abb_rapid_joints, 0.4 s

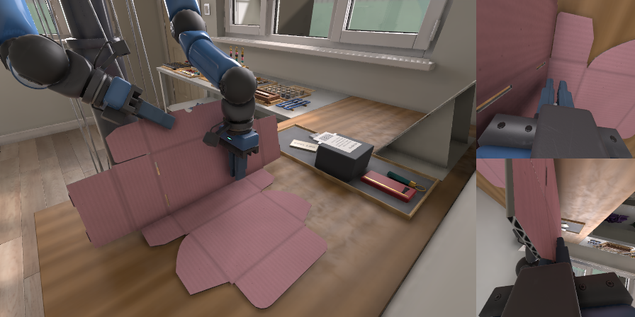R joints -4 1 101 49 -80 84, 502 -24 960, 26 76 -60, -92 -1 -40, 7. L joints -12 28 52 0 -81 102, 581 110 808, -1 0 -100, 100 0 -1, 10. Torso joints 759. Base. Camera 963 -205 1158, -66 54 -53, 64 77 0
T_ROB_R: MoveAbsJ [-3.6,1.4,101.3,48.7,-80.4,83.7], vmax, fine, tool0;
T_ROB_R: g_MoveTo 6.7;
T_ROB_L: MoveAbsJ [-11.8,28.4,52.1,0.2,-80.8,101.5], vmax, fine, tool0;
T_ROB_L: g_MoveTo 10.0;
Set_torso [758.9];
Set_base [0.0,0.0,0.0];

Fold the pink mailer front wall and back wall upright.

T_ROB_R: MoveAbsJ [-3.4,6.6,95.5,48.8,-83.4,87.0], vmax, fine, tool0;
T_ROB_R: g_MoveTo 0.2;
T_ROB_L: MoveAbsJ [-3.2,26.7,63.5,0.2,-90.8,92.9], vmax, fine, tool0;
T_ROB_L: g_MoveTo 9.1;
Set_base [-0.5,0.0,0.0];
